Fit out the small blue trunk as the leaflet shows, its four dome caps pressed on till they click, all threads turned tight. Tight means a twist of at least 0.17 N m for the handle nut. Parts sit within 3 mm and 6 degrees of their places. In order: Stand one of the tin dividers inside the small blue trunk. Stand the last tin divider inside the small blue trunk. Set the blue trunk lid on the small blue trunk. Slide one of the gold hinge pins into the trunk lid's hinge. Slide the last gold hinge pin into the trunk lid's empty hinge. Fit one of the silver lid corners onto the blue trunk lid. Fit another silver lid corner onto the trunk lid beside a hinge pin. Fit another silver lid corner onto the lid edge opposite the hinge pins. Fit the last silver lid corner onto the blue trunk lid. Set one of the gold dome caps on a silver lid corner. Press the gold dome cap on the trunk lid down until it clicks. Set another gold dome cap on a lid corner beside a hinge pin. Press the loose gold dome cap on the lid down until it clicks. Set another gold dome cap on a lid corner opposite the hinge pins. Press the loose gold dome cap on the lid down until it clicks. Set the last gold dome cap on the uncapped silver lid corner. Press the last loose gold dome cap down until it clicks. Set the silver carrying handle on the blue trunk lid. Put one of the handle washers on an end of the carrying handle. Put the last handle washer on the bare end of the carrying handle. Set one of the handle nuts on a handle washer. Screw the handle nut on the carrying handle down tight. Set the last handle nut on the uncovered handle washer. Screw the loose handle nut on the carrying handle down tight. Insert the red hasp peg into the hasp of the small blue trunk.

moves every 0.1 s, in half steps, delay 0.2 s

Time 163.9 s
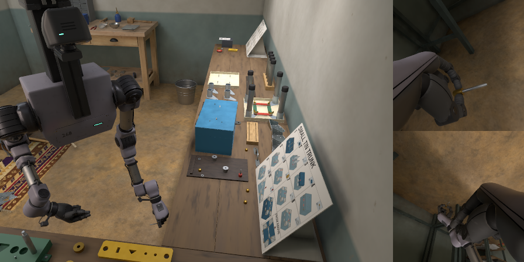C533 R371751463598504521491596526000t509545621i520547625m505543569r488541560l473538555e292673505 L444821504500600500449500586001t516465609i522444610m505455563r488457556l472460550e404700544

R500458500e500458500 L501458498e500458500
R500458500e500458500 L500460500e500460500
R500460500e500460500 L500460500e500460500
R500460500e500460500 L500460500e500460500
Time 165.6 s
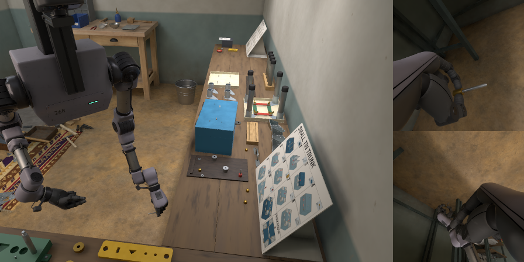C533 R371730463598504521491596526000t509545621i520547625m505543569r488541560l473538555e292653504 L444800504500600500449500586001t516465608i522444609m505455563r488457556l472460550e405680543

R500466500e501464498 L500466500e502464497
R500460500e500460500 L501458498e499460502
R500450500e498454503 L500450500e494454508
R500448500e498454503 L499448502e491454511
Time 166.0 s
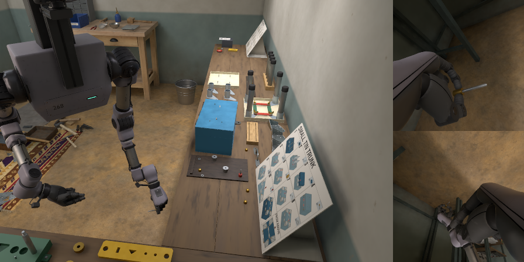C533 R371723463598504521491596526000t509545621i520547625m505543569r488541560l473538555e292646504 L444793503500600500449500586001t516465608i522444609m505455563r488457556l472460550e405672543

R500452500e499456502 L499454502e495456506
R500460500e500460500 L500460500e500460500
R501458498e500458500 L501458498e500458500
R500458500e500460500 L501458498e499458502
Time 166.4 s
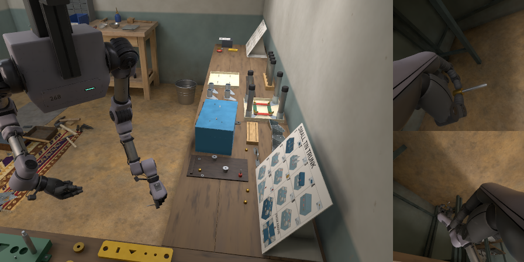C533 R371713463598504521491596526000t509545621i520547625m505543569r488541560l473538555e292636505 L444782504500600500449500586001t516465608i522444609m505455563r488457556l472460550e404663544

R500460500e500460500 L500460500e500460500
R500462500e501460498 L499462502e501460498
R500460500e500460500 L500460500e500460500
R500460500e500460500 L501460498e500460500
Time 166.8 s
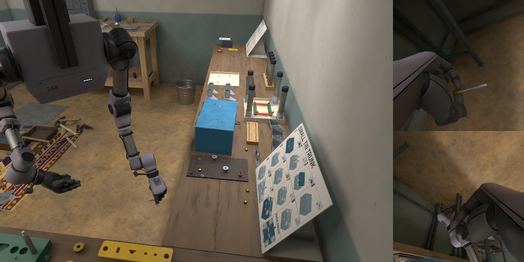C533 R371704463598504521491596526000t509545621i520547625m505543569r488541560l473538555e292627505 L444773504500600500449500586001t516465608i522444609m505455563r488457556l472460550e404654544

R500460500e500460500 L500460500e500460500
R500462500e500460500 L500460500e501460498
R500462500e500460500 L500460500e501460498
R500460500e500460500 L500460500e501460498
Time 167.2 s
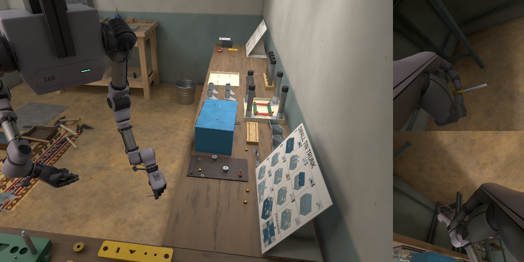C533 R371695463598504521491596526000t509545621i520547625m505543569r488541560l473538555e292618505 L444765504500600500449500586001t516465608i522444609m505455563r488457556l472460550e404645544

R500456500e500458500 L500456500e499458502
R500456500e500458500 L500456500e499458502
R500458500e500458500 L500458500e500458500
R500460500e500460500 L500460500e501460498
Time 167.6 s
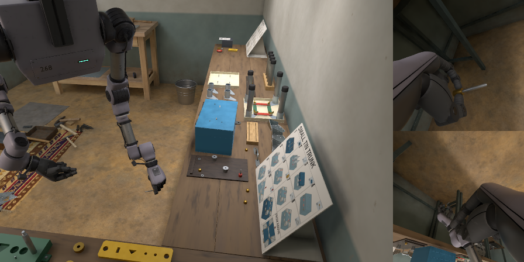C533 R371686463598504521491596526000t509545621i520547625m505543569r488541560l473538555e292609505 L444755504500600500449500586001t516465608i522444609m505455563r488457556l472460550e404636544

R500460500e500460500 L500460500e501460498
R500464500e501462498 L500464500e504462495
R500470500e502464497 L500470500e509464489
R500478500e502472497 L500478500e509472489
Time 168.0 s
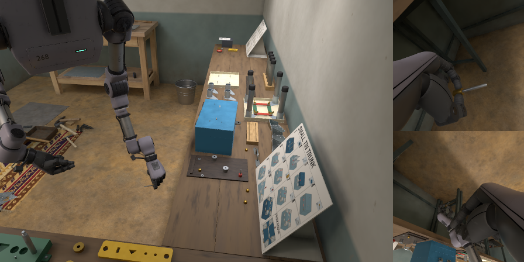C533 R371677463598504521491596526000t509545621i520547625m505543569r488541560l473538555e292600504 L444747504500600500449500586001t516465608i522444609m505455563r488457556l472460550e404627544

R500488500 L500488500e504486495
hold
hold
hold
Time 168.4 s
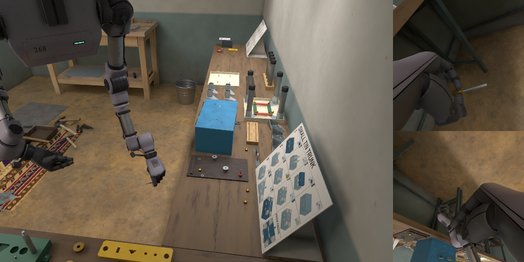C533 R371675463598504521491596526000t509545621i520547625m505543569r488541560l473538555e292597504 L444744504500600500449500586001t516465608i522444609m505455563r488457556l472460550e405623542

L502496501501500498500
L509482502502500497500
L515462504502500494500
L522440507504498491500
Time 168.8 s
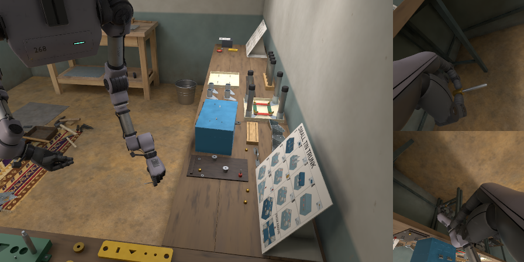C533 R371674463598504521491596526000t509545621i520547625m505543569r488541560l473538555e292597504 L445742504501600501449500586001t516465608i522444609m505455563r488457556l472460550e404623544

L525424507506498489500
L524418505506498489500
L522414507504498491500
L521412509503496492500
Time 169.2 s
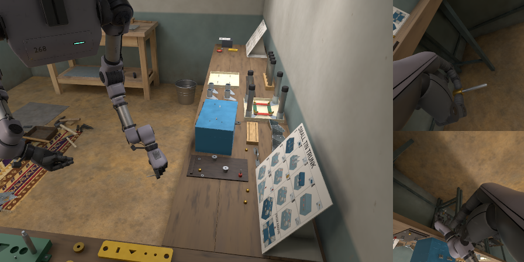C533 R371674463598504521491596526000t509545621i520547625m505543569r488541560l473538555e292597504 L450728505508600505448500586001t516465608i522444609m505455563r488457556l472460550e396617555

L517414508505496494500
L515410507505498494500
L512414507505500494500
L513430510509506489500
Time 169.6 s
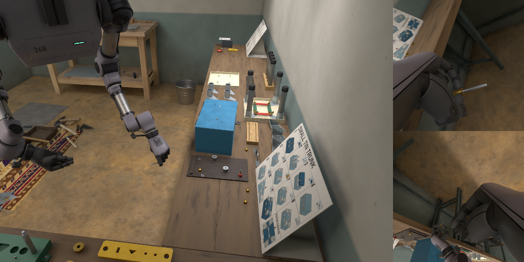C533 R371674463598504521491596526000t509545621i520547625m505543569r488541560l473538555e292597504 L454708507513599508446500584001t516465608i522444609m505455563r488457556l472460550e390609564

L516446509517514485500
L518466509525524481500
L520480510528530476500
L520488510532534474500
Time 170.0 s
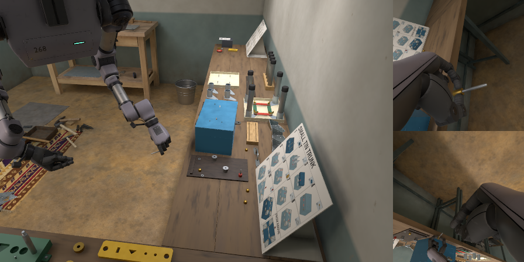C533 R371674463598504521491596526000t509545621i520547625m505543569r488541560l473538555e292597504 L458696510524595518455495589001t516465608i522444609m505455563r488457556l472460550e387604568

L519490512532536474500
L521488511532534474500
L521488516534534476500
L520490513532534474500
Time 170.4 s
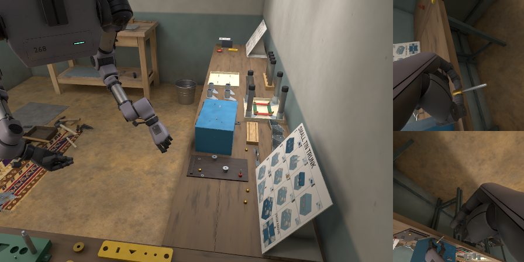C533 R371674463598504521491596526000t509545621i520547625m505543569r488541560l473538555e292597504 L463693513548582530477479595001t516465608i522444609m505455563r488457556l472460550e386605567

L522490514533536473500
L521490516532534474500
L521488516532534474500
L521490519534536476500
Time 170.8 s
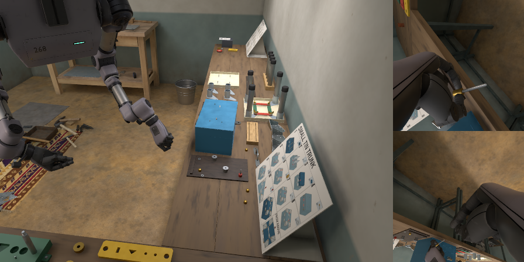C533 R371674463598504521491596526000t509545621i520547625m505543569r488541560l473538555e292597504 L469689516571563533495458591001t516465608i522444609m505455563r488457556l472460550e387605568

L522490517534536476500
L522490517532534474500
L524490518532534474500
L523490520532536474500
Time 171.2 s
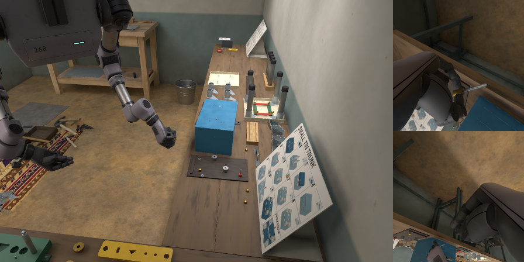C533 R371674463598504521491596526000t509545621i520547625m505543569r488541560l473538555e292597504 L474686519588540524508436576001t516465608i522444609m505455563r488457556l472460550e392603572

L524490521532536474500
L525490519532536474500
L525488519532534474500
L525488519531532476500
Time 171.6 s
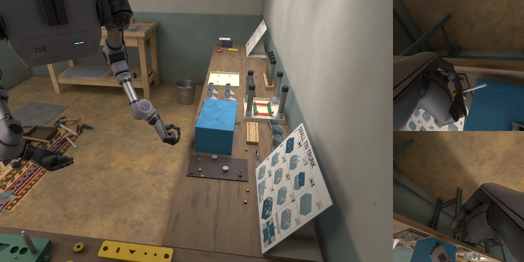C533 R371674463598504521491596526000t509545621i520547625m505543569r488541560l473538555e292597504 L480683523598517506511417555001t516465608i522444609m505455563r488457556l472460550e400601579

L527490518530532478500
L533492513523526483500
L536494505516516489500
L540496498508508493500
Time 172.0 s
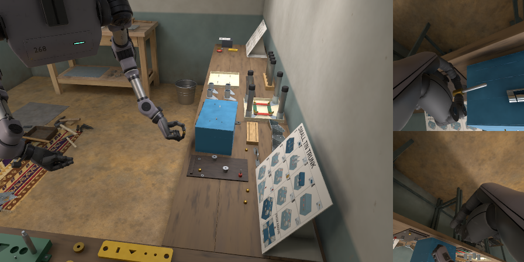C533 R371674463598504521491596526000t509545621i520547625m505543569r488541560l473538555e292597504 L486680526599502485507406534001t516465608i522444609m505455563r488457556l472460550e409599584

L538498494
L526500495
hold
hold
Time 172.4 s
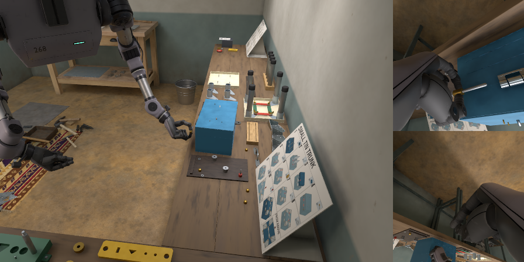C533 R371674463598504521491596526000t509545621i520547625m505543569r488541560l473538555e292597504 L494680525598499481505405530001t516465608i522444609m505455563r488457556l472460550e415600584

hold
L508498503502498501500
L514498508503498500500
L511498511
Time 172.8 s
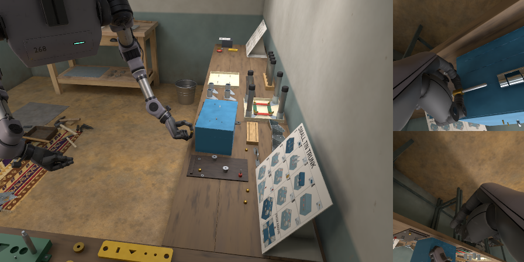C533 R371674463598504521491596526000t509545621i520547625m505543569r488541560l473538555e292597504 L494680525598500482505405530001t516465608i522444609m505455563r488457556l472460550e416600584

L507500513
L503500510
hold
hold
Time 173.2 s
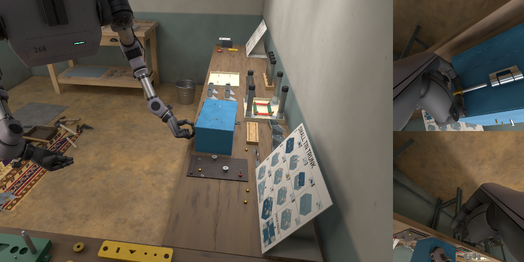C533 R371674463598504521491596526000t509545621i520547625m505543569r488541560l473538555e292597504 L496680528598500482505404529001t516465608i522444609m505455563r488457556l472460550e418599585

L500500503
L501500506
L502500507
L502500507
L502500507
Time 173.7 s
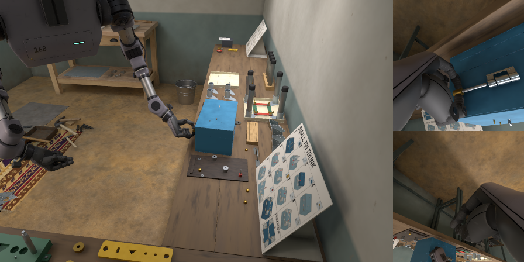C533 R371674463598504521491596526000t509545621i520547625m505543569r488541560l473538555e292597504 L496680528598500482505404529001t516465608i522444609m505455563r488457556l472460550e418598586

L502500507
hold
L499500502
Lt500495498
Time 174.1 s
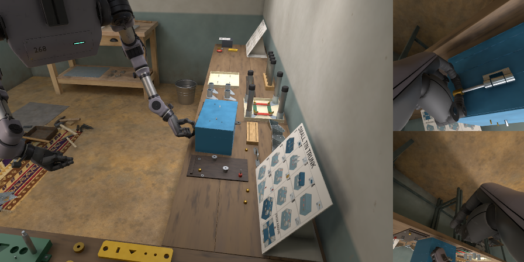C533 R371674463598504521491596526000t509545621i520547625m505543569r488541560l473538555e292597504 L497680530598500482505404529001t516465608i522444609m505455563r488457556l472460550e419598587

hold
hold
L501500506
L503500512
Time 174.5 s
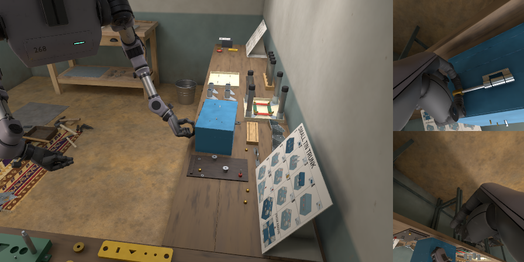C533 R371674463598504521491596526000t509545621i520547625m505543569r488541560l473538555e292597504 L496680530598500482505404529001t515465608i522444609m505455563r488457556l472460550e419598587

L503500515
L503500515
L503500515
L503500515
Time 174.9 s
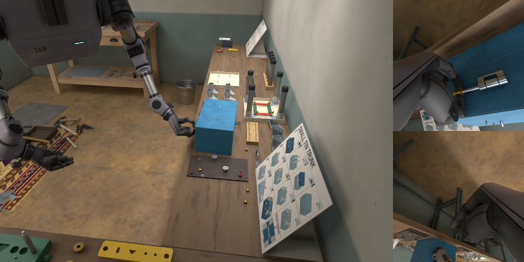C533 R371674463598504521491596526000t509545621i520547625m505543569r488541560l473538555e292597504 L497680533598500482505404529001t515465608i522444609m505455563r488457556l472460550e421596588

L502500514
L502500514
L503500515
L503500512
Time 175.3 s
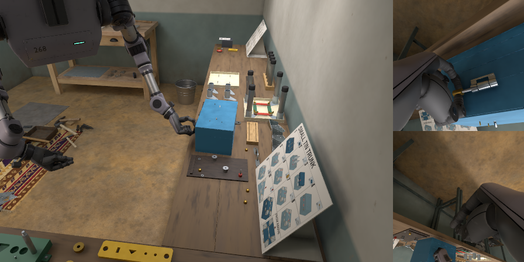C533 R371674463598504521491596526000t509545621i520547625m505543569r488541560l473538555e292597504 L497680536598500482505404529001t515465608i522444609m505455563r488457556l472460550e422594590

L502500507
L500500503
hold
hold
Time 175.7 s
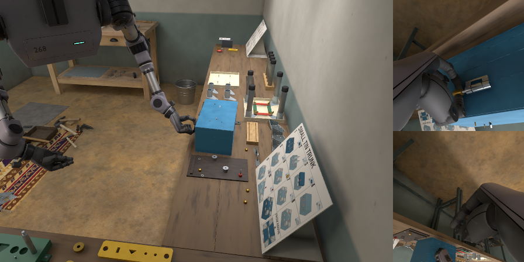C533 R371674463598504521491596526000t509545621i520547625m505543569r488541560l473538555e292597504 L498680538598500482505404529001t515465608i522444609m505455563r488457556l472460550e424593590

Lt501496499i500503498
Lt500499500i500501500
Lt500501500i500499500
hold
Lt500501499
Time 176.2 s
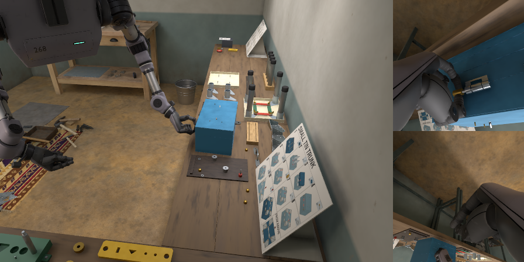C533 R371674463598504521491596526000t509545621i520547625m505543569r488541560l473538555e292597504 L498680538598500482505404529002t515466608i522443610m505455563r488457556l472460550e424593590

Lt500501500i500499500
Lt500503500i500497500
Lt500507500i501491499m500501503r500501503l500501503
Lt501507501i501492500m500501507r500501505l500501504
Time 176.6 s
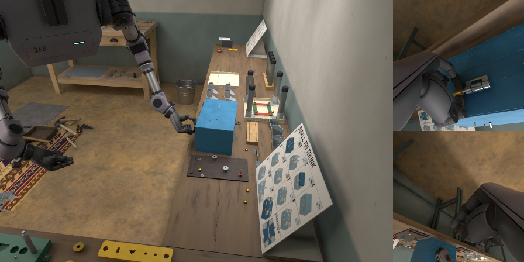C533 R371674463598504521491596526000t509545621i520547625m505543569r488541560l473538555e292597504 L498680538598500482505404529004t515468608i522441610m505455563r488457556l472460550e424593590

Lt501504500m500502507r500501505l500501505
Lm500500506r500501506l500501505
Lm500500504r500501505l500501504
L500500497m500499503r500501504l500501503
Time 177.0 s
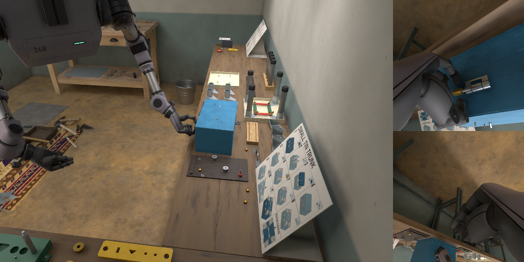C533 R371674463598504521491596526000t509545621i520547625m505543569r488541560l473538555e292597504 L498680538598500482505404529013t516474608i523434610m505457571r488459562l473461556e424593590

L497498488m500500502
L494498475l500500501
L493500470
L492500471r500500501
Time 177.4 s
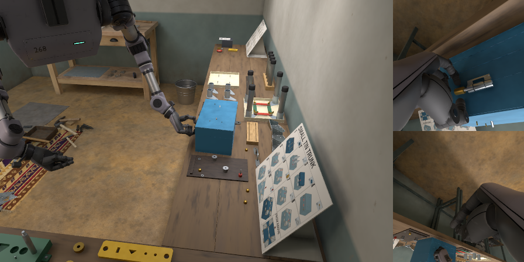C533 R371674463598504521491596526000t509545621i520547625m505543569r488541560l473538555e292597504 L497679535598500482505404529014t516474608i523434610m505457574r489460565l473462559e422594589

L495500484
hold
hold
hold
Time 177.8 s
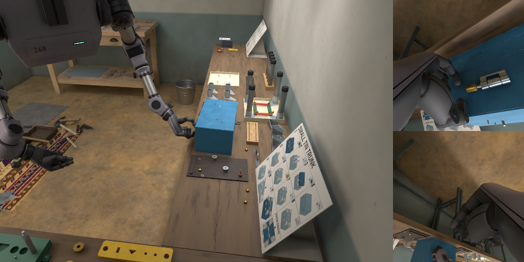C533 R371674463598504521491596526000t509545621i520547625m505543569r488541560l473538555e292597504 L496680531598500482505404529014t516474608i523434610m505457574r489460566l473462559e419597587

Lt500498500i500502500
Lt500495500i500505500
hold
Li500505500
Li500505500
Lt500499500i500505500
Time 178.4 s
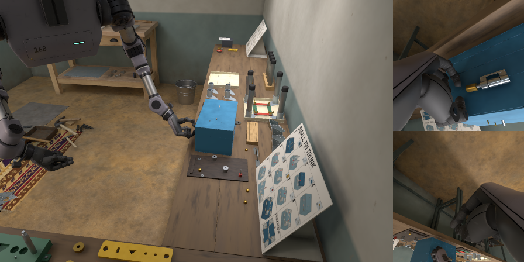C533 R371674463598504521491596526000t509545621i520547625m505543569r488541560l473538555e292597504 L496680531598500482505404529007t516470608i522438610m505457574r489460566l473462559e419597587

Lt500498501i500505500
Lt500497501i500505500
Lt500496500i500505500
Ri500501500 Lt500495500i500505500
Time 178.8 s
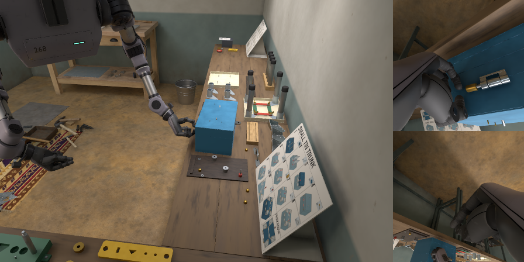C533 R371674463598504521491596526000t509545621i520547625m505543569r488541560l473538555e292597504 L496680531598500482505404529002t516468609i522444610m505457574r489460566l473462559e419597587

Ri500501500 Lt500495499
Lt500496500
Lt500496500
L500500503t500495500
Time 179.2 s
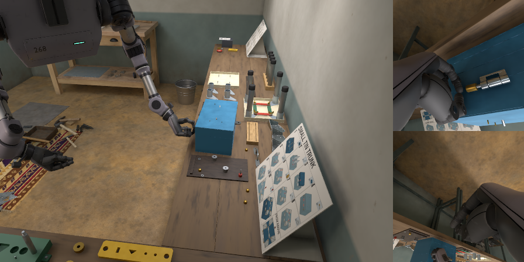C533 R371674463598504521491596526000t509546621i520548624m505543569r488541560l473538555e292597504 L496680531598500482505404529000t516462609i521450610m505457574r489460566l473462559e419597587

Ri500499500 L501500508t500499499i500502499
L503500512t501498498i500504498m500500499r500500498l500500499
L503500512m500500497r500500497l500500498
L501500508i500503498r500500497l500500497
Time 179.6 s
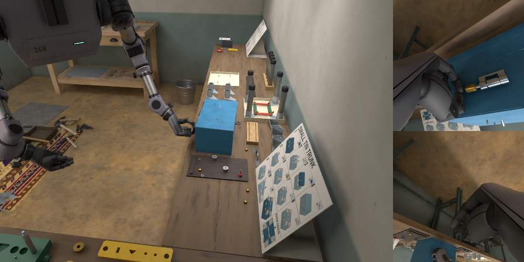C533 R371674463598504521491596526000t509546621i520548625m505543569r488541560l473538555e292597504 L496680532598500482505404529000t515460609i521449610m505457574r489460566l473462559e420596588

L501500508t500497499m500500497r500500497
L501500508m500500497l500499498
L501500508r500499498
hold
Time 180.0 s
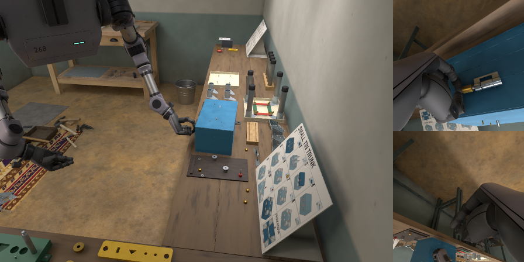C533 R371674463598504521491596526000t509546621i520548625m505543569r488541560l473538555e292597504 L497679534598500482505404529000t515460608i521451610m505457570r489460562l473462556e422595589

hold
hold
L495498494
L486494489t501498499
L465486496i500502499
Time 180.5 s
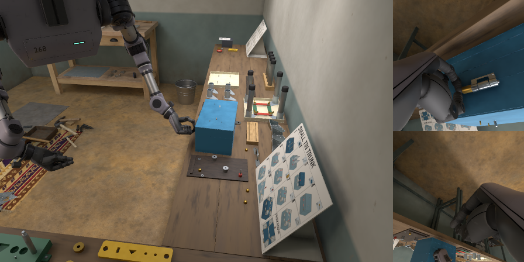C533 R371674463598504521491596526000t509546621i520548625m505543569r488541560l473538555e292597504 L497679535598500482505404529000t515460608i521451610m505457569r488459561l473461555e421595589

L450478507
L451478511
L465484506
L483490502i500501498
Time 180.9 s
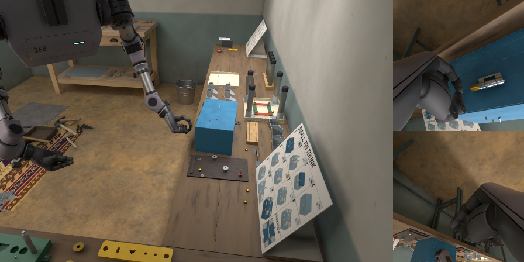C533 R371674463598504521491596526000t509546621i520548625m505543569r488541560l473538555e292597504 L489676535598500482505404529000t515460608i521450610m505457569r488459561l473461555e415591591

hold
Lt500498499
L501500498i500502499
hold
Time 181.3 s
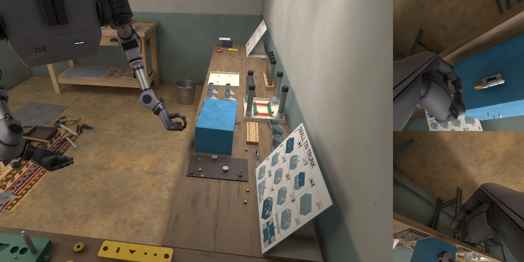C533 R371674463598504521491596526000t509546621i520548625m505543569r488541560l473538555e292597504 L486674535598500482505404529000t515460608i521450609m505457569r488459561l473461555e413590592

Lt500502502i500498503m500500504
Lt499514512i502478516m500499521
Lt497534517i503461518m500474548r500501502l500501501
Lt500545512i504452509m500449550r500501504l500501503
Lt502535503m500441531r500501505l500501504
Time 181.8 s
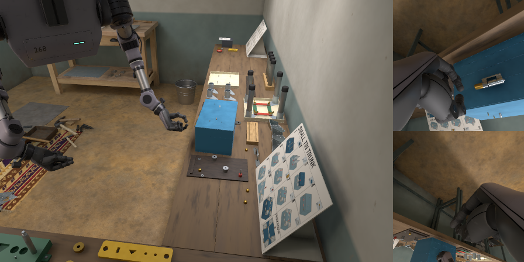C533 R371674463598504521491596526000t509546621i520548625m505543569r488541560l473538555e292597504 L486674535598500482505404529019t514475621i523428626m505454594r489459561l473461556e413590592

Lt502520497i501486497
Li501495498m500482500
hold
Lt500501500
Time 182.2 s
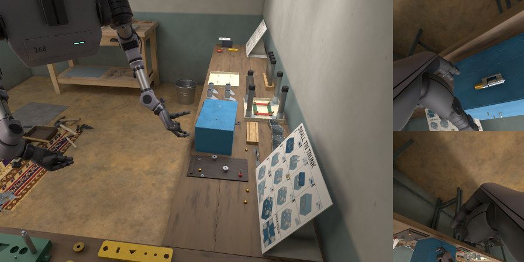C533 R371674463598504521491596526000t509546621i520548625m505543569r488541560l473538555e292597504 L486674535598500482505404529096t515511623i526397625m505396625r489460566l473462559e413590592

hold
Lt500501500
hold
L496502492499498504500t500498501i499507501m500503500
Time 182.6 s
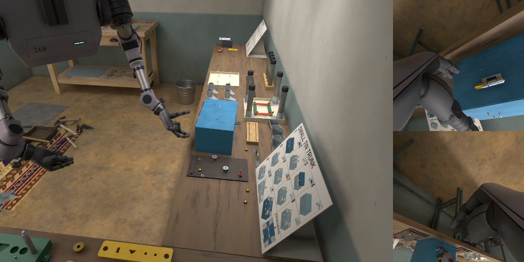C533 R371674463598504521491596526000t509546621i520548625m505543569r488541560l473538555e292597504 L486674535598500482505404529096t515512623i526395624m505394625r489460566l473462559e413590592

L488502470499496514500t500494501i499511501m500506500
L481502450497492523500t500491501i499512501m500509500
L479502439497490528500t500490501i499511500m500510500
L482502438497490528500t500490500i499510500m500511500
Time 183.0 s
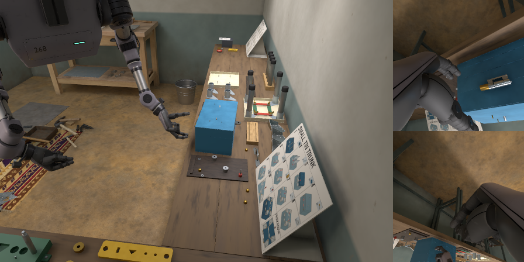C533 R371674464598504521491596526000t509546621i520548625m505543569r488541560l473538555e292597504 L484675530599509486513406530089t515506624i525405625m505400625r489460566l473462559e407592589

L484502435497490528500t500489500i499510500m500511500
L486506423496490532500t500489500i499510500m500511500
L485508408495490536500t500489500i499511500m500511500
R501500498 L487506399494490538500t500489500i499511500m500511500
